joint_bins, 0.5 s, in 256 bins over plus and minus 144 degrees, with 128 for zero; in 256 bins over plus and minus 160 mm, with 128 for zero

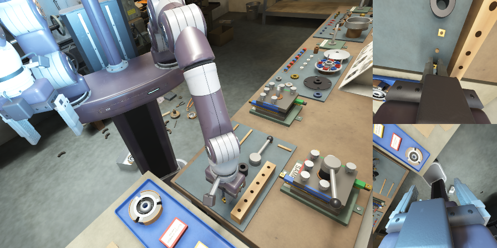R joints 4 -13 22 115 0 56 16, 330 -209 329, 0 0 -100, -34 -94 0, 94. L joints -10 53 26 66 -1 35 122, 525 110 30, -1 1 -100, 93 37 0, 12. Torso joints 796. Base. Camera 790 -48 613, -71 23 -67, 45 88 -16

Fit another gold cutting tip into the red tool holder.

128 128 128 128 128 128 128 255 134 116 132 139 128 125 122 0 128 128 128 128
